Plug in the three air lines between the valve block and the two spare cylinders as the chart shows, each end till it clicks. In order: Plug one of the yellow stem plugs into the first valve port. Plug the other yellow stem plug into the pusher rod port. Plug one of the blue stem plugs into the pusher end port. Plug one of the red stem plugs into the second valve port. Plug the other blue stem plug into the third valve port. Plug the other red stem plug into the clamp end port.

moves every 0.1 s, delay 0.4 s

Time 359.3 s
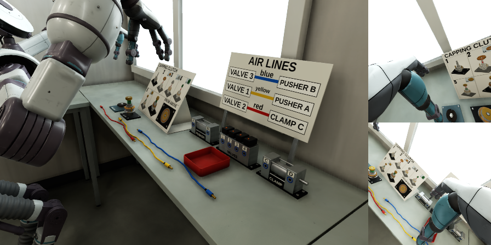C521 R472517454500600500565500576119t521486652i530630654m506630655e423544362 L420531599500600500434500425119t522514652i530370654m506370654e307505637

hold
B499500495
B497500482
B494499464
B492499448
B490499437
B489499433
B490498435
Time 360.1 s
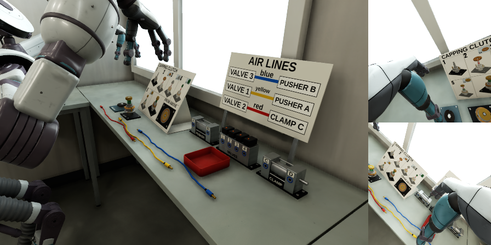C521 R470517448500600499567500574119t521486652i530630654m506630655e420544359 L424532595500600500432500427119t522514652i530370654m506370654e309505637

B491499444
B493499457
B496500474
hold
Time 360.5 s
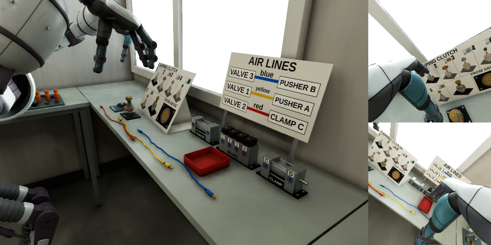C521 R462517417500600500578500562119t521486652i530630654m506630655e396544337 L439531569500600500421500439119t522514652i530370654m506370654e335505629

hold
hold
hold
hold
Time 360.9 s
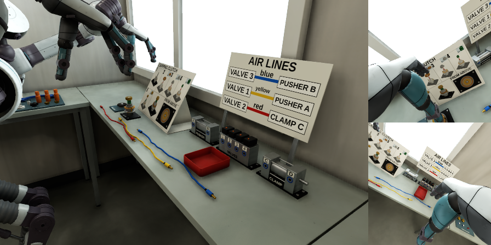C521 R450517393500600500586500551119t521486652i530630654m506630655e374544322 L448531546500600501414500449119t522514652i530370654m506370654e353505620

hold
Ri499500500m500495500 L500500500
Ri496500500m500471496
Ri494500499m501438475
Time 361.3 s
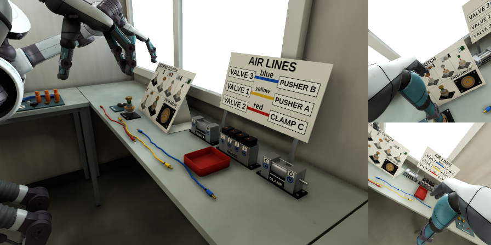C521 R451517394500600500586500551119t521486652i530630654m506630655e375544322 L448531548500600500414500449119t522514652i530370654m506370654e353505620

Ri493500499m502436452
Rm502458448
Rm502483467
Rm501495488
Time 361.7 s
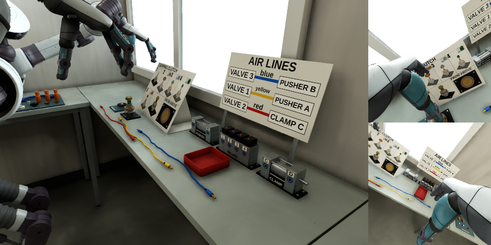C521 R450517394500600500586500551114t521486652i528629654m506612653e375544322 L448531547500600500414500450119t522514652i530370654m506370654e353505620

Rm501498493
hold
R503503501500500499500t500502501i500490502 Lt500498501i500502501m500502500
R511511504499502496500t500506501i500487502 L500501498498499501500t500495501i500506501m500506500
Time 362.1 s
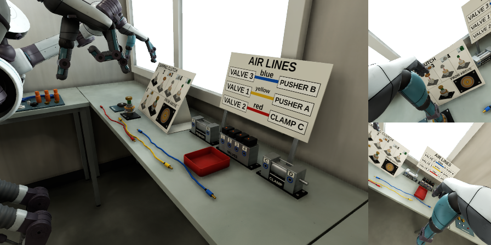C521 R450517394500600500586500551086t521486652i522630653m508555599e375544322 L448531547500600500414500450119t522514652i530370654m506370654e353505620

R521521508499504493500t500509501i500486501 L500502496497498501500t500491501i500509501m500509500
R532533513499505489500t500511501i500488500 L501503495496497502500t500490501i500510500m500511500
R539541517498505485500t500511501i500489500 L501504494494496502500t500489500i500509500m500511500
R541546521498503481500i500489498e477506494 L501505492493495503500t500489500i500510500m500511500
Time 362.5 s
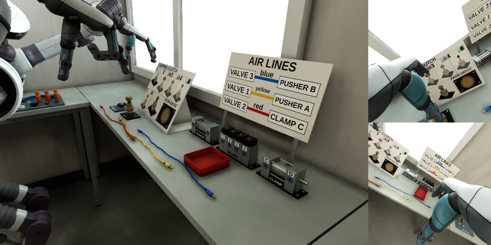C521 R451518394501600500586499551082t521487652i522624654m509555594e374544322 L448531547500600500414500449119t522512652i530372654m506371654e353505620

R539547525499500477500t500504499i500489492e475506494 L501505491492495503500t500489500i500510500m500511500
R533544529501496475500t500506499i502490486e474510495 L500505489491494504500t500489500i500511500m500511500e504505499
R526537532502491474500t500509499i503491483e478513497 L501505489490493504500t500489500i500511500m500511500e506507498
R519528534503487474500t500509498i503491488e480514498 L501506489490493504500t500490500i500511500m500511500e505506498
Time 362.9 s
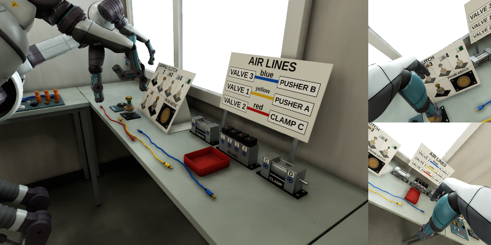C521 R466532400518598497588486545060t522501654i522608654m509555593e370546321 L448533545498600492417494445095t522500653i530384655m506384654e354507620

R513520535504484475500t500509494i501491495e484515499 L501507489490493504500t500490500i500511500m500511500e506511499
R509512535505483477500t501510486i501490499e490516500 L500506489490493504500t500491500i500511500m500511500
R506506533506481479500t502511482i500495500e496512502 L501506489490494504500t500491500i500511500m500511500
R505503531505480480500t502510486i501495500e500505501 L501508489490494504500t500491500i500511500m500511500
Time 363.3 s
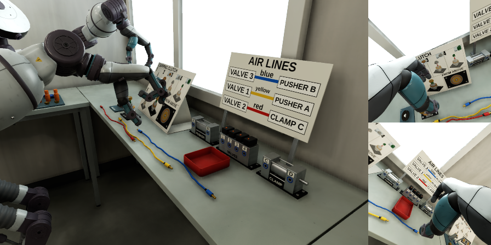C521 R479547411546589499578461549047t522507653i524595640m509555593e362549319 L448534540494598480422483440072t522488653i530396655m506396654e357509619

R504500527504480481500t501509493e502496499 L501507489490494503500t500490500i500506500m500505500
R502500521503483484500t500510498 L500506491491494503500t500491500i500506500m500505500
R502498516503486487500 L500504493493495503500t500497499i500505499
R503498514502486489500t500504499 L500503493494496503500t499500500i500502500m500501500
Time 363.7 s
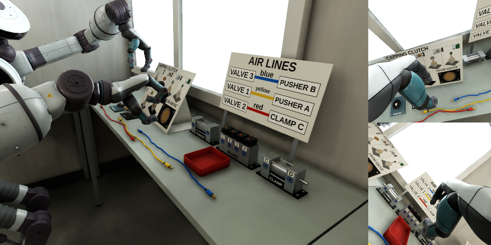C521 R485552429571567522543434562026t523522638i525584635m509555593e358555319 L449537534491593464430468436044t522476653i530412655m506411655e359514618

R503499514500485489500t501502500e518459502 L500504493493496502500t499499500m500502500
R503501515499483488500e521469503 L500506493493495503500t500492499i500505499m500503499
R503503515499482488500t500501499i500497499m500500498e526485506 L500506492492495503500t500499500i501500500m500502500
R504505514497480488500t500501500i499500500m500500499e528496506 L501506490491494503500t500499500i500499500
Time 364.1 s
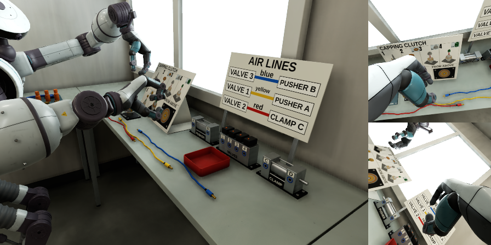C521 R486551438577549542513425565015t524533634i526581635m509555593e360551319 L449539530491587452437458435028t522467653i530420654m506418655e361518618

R504508513495478487500i500501500e534503509 L500507489490493504500
R505511512493477487500e537507511 L500507488490493504500
R506513510490477488500e539509513 L500508488490494504500
R507515508488477489500e539509514 L500509489490494504500
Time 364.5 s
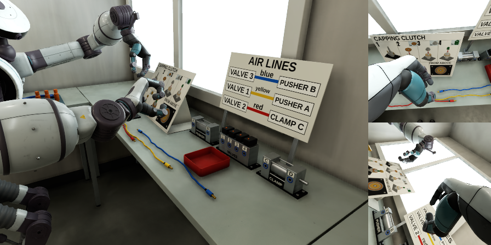C521 R486551445572537559484426566013t524534633i526580635m509555592e368538320 L449541526492581442443448436023t521464653i530421654m506420654e362522618

R508514507487478490500e540507516 L500506489489493504500
R508516506485479492500e540506518 L500507489489493504500e499511501
R508516504483480492500e539503520 L500507489490493504500e499515502
R508516503481480492500 L499507488490493504500
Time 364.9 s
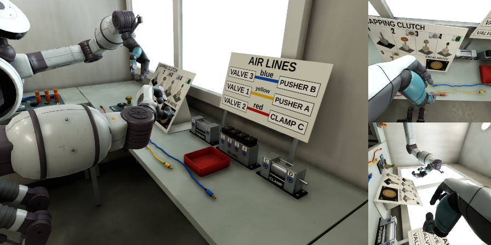C521 R487555450555532577449440562013t524535634i526582635m509554592e382540325 L449544520494571430452436439025t521465653i530419655m506419655e363528618

R507519503480480494500 L499510488490493504500
R506515503480481494500 L500507489489494504500
R505515502479482494500 L499508489489494504500
R503514501478483494500 L499508488490493504500
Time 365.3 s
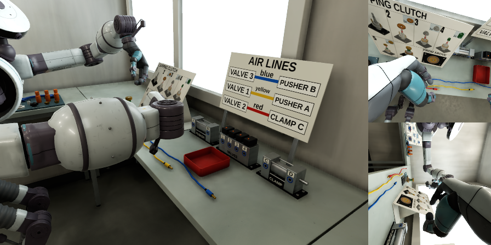C521 R489563452536543583424461553013t524535634i526582635m509554592e398542332 L449546515498560420462425445025t521465653i530419655m506419655e363533619

R502514501478484495500 L499507488490493504500
R501514501478484495500 L499508487489493504500
R499515501477484496500 L499508488489493503500
R498515501477484495500 L499508488490493503500
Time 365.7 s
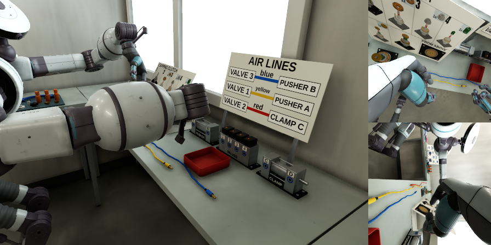C521 R491571452519563575409483537013t524535634i526582635m509554592e413540342 L449549510503546411472415455025t521465653i530419655m506419655e363542619

R496515501478484495500 L499507488490494504500
R494515501478483495500 L498508487490494504500
R494515501478483495500 L499508486490493504500
R493516501478483495500 L499508487489493504500
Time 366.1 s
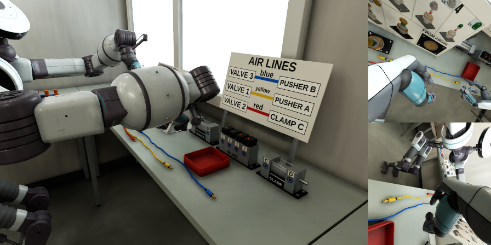C521 R490579451509583555402498518013t524535634i526582635m509554592e424536352 L450552504511533406480408466025t521465653i530419655m506419655e362550620

R491516502478483495500 L499508487489493504500
R490516502479482495500 L499508488490493504500e495515501
R489515502479481495500e515481525 L499507488491494503500e496515500
R489515501480481496500e514473527 L499506489491495503500e496516499
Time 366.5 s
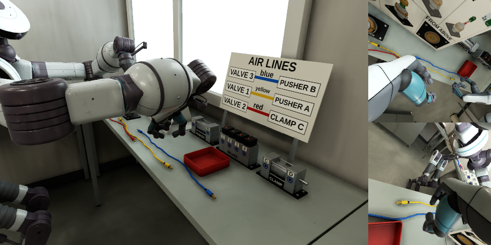C521 R487587450505596529401508492013t524535634i526582635m509554592e432531362 L450554498519519404488403478025t521465653i530419655m506419655e361558619

R489514501481481495500e512470528 L499506490492495503500e497517497
R489514501482481495500e511471529 L499505492493495503500e497513498
R490512501484482496500e510471530 L499504493495496502500
R492509501487486497500e507473526 L499502495496498501500
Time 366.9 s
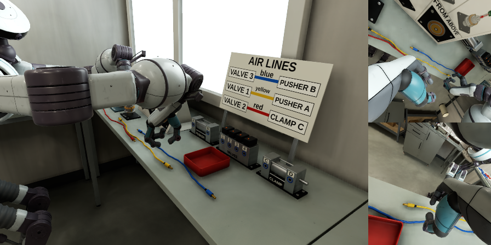C521 R483595448509600500407509463013t524535634i526582635m509554592e439527372 L450557493527507404495400492025t521465653i530419655m506419655e359565619

R495506500491491498500e504479519 L499502496497499501500
R497503500e502489511 L500502498
R499500500499499500500 L501500499500499500500
hold
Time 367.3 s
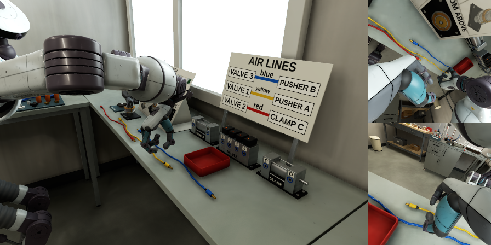C521 R479600447519596480421502439013t524535634i526582635m509554592e443515384 L450558490533499405498400501025t521465653i530419655m506419655e358571618

hold
hold
hold
R500501501 L500501501
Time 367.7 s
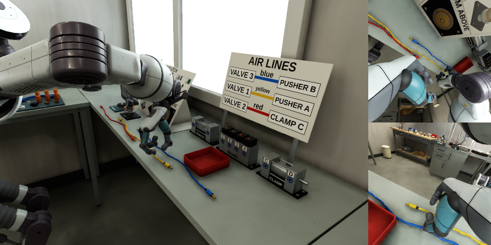C521 R478601447521595475424500435013t524535634i526582635m509554592e444509389 L450559489534497406499400503025t521465653i530419655m506419655e358572618

hold
R500500501
hold
hold
hold
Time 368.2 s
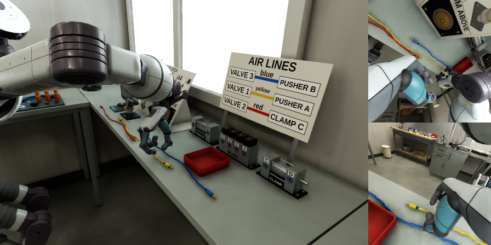C521 R478601447521595476424500435013t524535634i526582635m509554592e444509389 L450559489534497406499400503025t521465653i530419655m506419655e358572618

Le499490504
Le498476509
Le497469511
Le496465512
Le497464510
Le497466508
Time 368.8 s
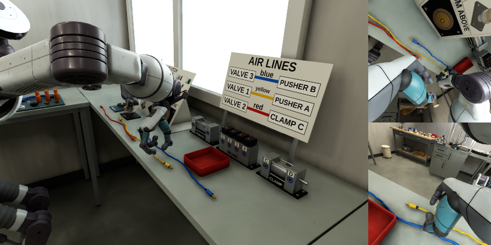C521 R478601448521595476424500435013t524535634i526582635m509554592e444509390 L450559489534497406499400503025t521465653i530419655m506419655e358571619

L500500501e497467506
Le498467504
Le497467505
Le498475503
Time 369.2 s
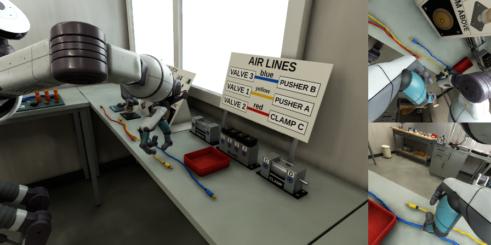C521 R478601448521595475424500435013t524535634i526582635m509554592e444509390 L450559489534497406499400503025t521465653i530419655m506419655e356557623

hold
hold
hold
R504504491e498496498
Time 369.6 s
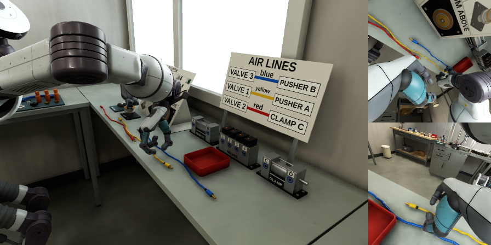C521 R478601448521595475424500435013t524535634i526582635m509554592e445509390 L450559489534497406499400503025t521465653i530419655m506419655e355543625

R507507482500499500500e495491495
R507510479e494487496
R506511482500499500500e496489499 L500500500
R504511489e499496501
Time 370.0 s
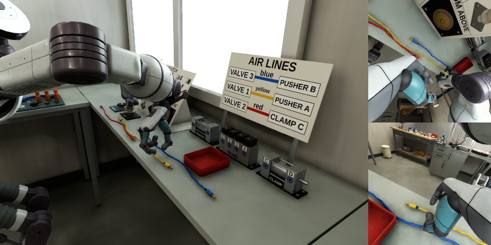C521 R479601447521595476424500435013t524535634i526582635m509554592e444509389 L450559489534497406499400503025t521465653i530419655m506419655e355541625

R502511495
R501512498
R501511499
R500507500
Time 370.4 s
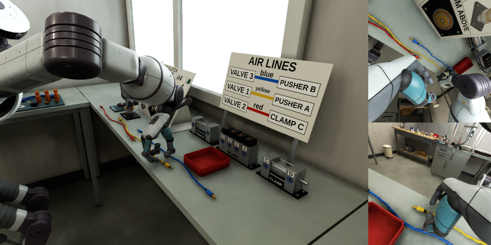C521 R482605439521595476425500434013t524535634i526582635m509554592e443505388 L450559489534497406499400502025t521465653i530419655m506419655e355540625

hold
hold
Rt498500501i499500501
Ri499499501
